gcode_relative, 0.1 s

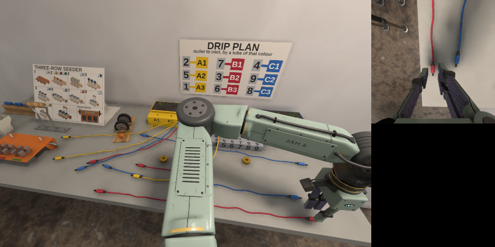R 512 -332 60, 0 -7 -100, 100 3 0, 22. Base. Head 9 38. Camera 241 14 550, 78 12 -62, 16 -99 0

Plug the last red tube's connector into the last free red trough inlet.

G91 G1 X-0.3 Y-0.7 Z-9.8
